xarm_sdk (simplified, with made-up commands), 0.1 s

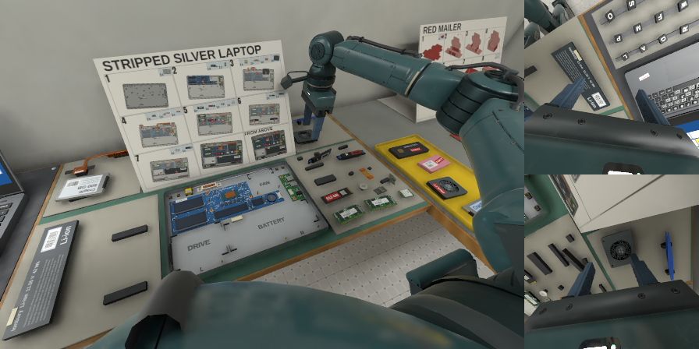R 553 -344 59, -1 0 -100, 99 -16 -1, 63. L 369 368 110, 0 0 -100, 60 80 0, 92. Base. Head -20 46. Camera 105 -27 404, 66 -24 -72, -34 -94 0
right.set_servo_cartesian([552.6, -343.5, 58.8, -179.6, 0.0, 80.7])
right.set_gripper_position(485)
left.set_servo_cartesian([369.2, 368.3, 109.7, 179.9, -0.3, 142.9])
left.set_gripper_position(712)
base.move(0.0, 0.0, 0.0)
head.move(-19.8, 45.9)

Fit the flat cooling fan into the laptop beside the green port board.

right.set_servo_cartesian([569.3, -341.1, 55.8, -180.0, 0.1, 84.2])
left.set_servo_cartesian([369.2, 368.2, 109.7, 179.9, -0.3, 142.9])
base.move(-0.1, -0.2, 0.0)
